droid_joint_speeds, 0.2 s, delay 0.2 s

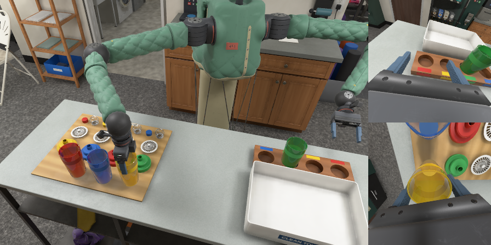R joints 89 74 -90 90 -90 89 -61, 750 -653 165, 0 0 -100, -98 22 0, 85. L joints 96 73 -117 124 -4 -26 -88, 766 316 153, 85 -39 -34, -42 -91 0, 92. Torso joints 740. Base. Camera 1441 -554 987, -73 14 -67, 18 98 1

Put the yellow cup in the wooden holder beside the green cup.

[0.07, -0.13, 0.12, 0.21, 0.05, 0.18, 0.34, 0.29, 0.00, -0.01, 0.00, 0.00, 0.00, 0.00, 0.00, 0.16, -0.001, 0.000, 0.000, 0.00]
